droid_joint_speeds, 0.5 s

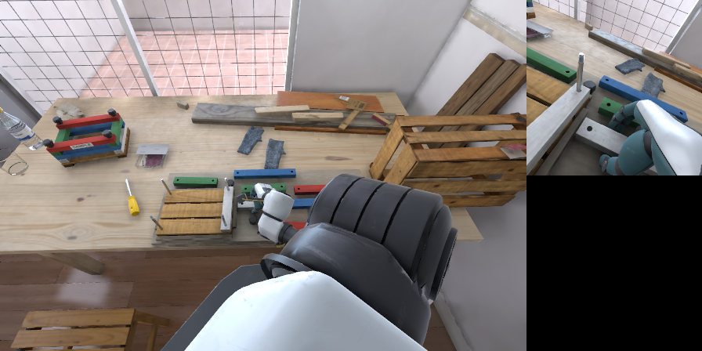R joints -24 18 101 -12 -43 74, 329 -362 38, 23 20 -95, 65 -76 0, 42, tips 15 18 125, 24 76 125, 6 76 125, -10 40 66, -21 39 60. Torso joints 450. Base. Head -51 54. Camera 36 -61 793, 37 -45 -81, -77 -64 0

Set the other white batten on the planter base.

[0.00, 0.00, 0.00, 0.00, 0.00, 0.00, 0.70, -0.001, 0.017, -0.001, 0.000, -0.015, 0.000, 0.000, -0.015, 0.000, 0.000, 0.000, 0.000, 0.000, 0.000, 0.000, 0.000, 0.000, 0.000, 0.000, 0.00, 0.00]
